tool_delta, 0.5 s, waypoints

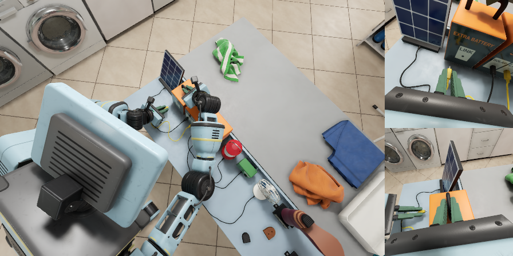R -7 880 445, -43 65 63, 77 -11 63, 11. L -116 989 389, 52 67 52, 71 0 -71, 10. Base. Camera 1685, 2 96 28, 100 -2 0

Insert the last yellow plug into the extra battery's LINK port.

R499500501499500500489 L519523509487501512490 B500500500
